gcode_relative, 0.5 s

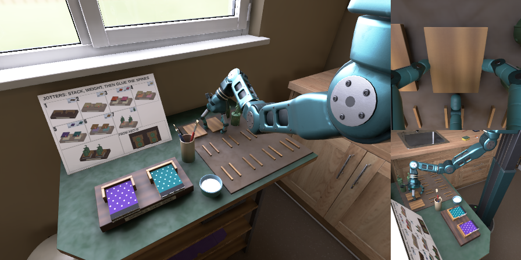R 631 73 26, 0 0 -100, -17 -99 0, 81, tips 0 -52 152, 45 26 153, -36 21 152. Base. Camera -103 266 551, 80 -10 -59, -14 -99 -2

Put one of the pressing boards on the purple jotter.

G91 G1 X-1.3 Y2.5 Z29.6 A0.0 B0.0 C0.0 S69.4
M100 (thumb) 0.0 -2.3 0.2
M100 (index) 2.7 2.1 0.2
M100 (middle) -1.5 1.0 -0.3
